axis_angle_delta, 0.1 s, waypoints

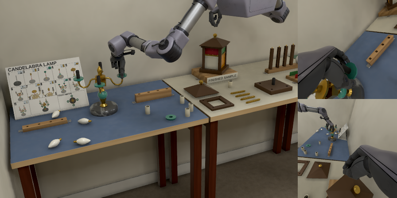R 395 -256 376, -21 25 -94, 66 75 5, 0, tips 15 41 124, 21 52 125, 5 49 125, -12 41 60, -27 39 55. L 475 448 212, 1 0 -100, -82 58 -1, 54, tips 15 -11 124, 23 -80 126, 5 -80 126, -12 -43 56, -28 -40 51. Base. Camera -996 1482 831, 71 -58 -40, -65 -75 -5

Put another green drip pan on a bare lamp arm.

right position: 0.0 0.0 0.0; rotation: -0.58 -0.26 -0.77 0.6; thumb: 0.0 0.3 -0.2; index: 0.0 -0.2 -0.1; middle: 0.0 0.0 -0.1; ring: 0.0 0.0 0.0; little: 0.0 0.0 0.0
left position: -0.2 -0.1 1.1; rotation: 0.27 0.95 0.13 0.3; gripper: 5.7; thumb: 0.0 0.3 0.0; index: 0.0 -0.4 0.0; middle: 0.0 -0.3 0.0; ring: 0.0 0.0 0.0; little: 0.0 0.0 0.0
base: 0.0 0.1 0.0
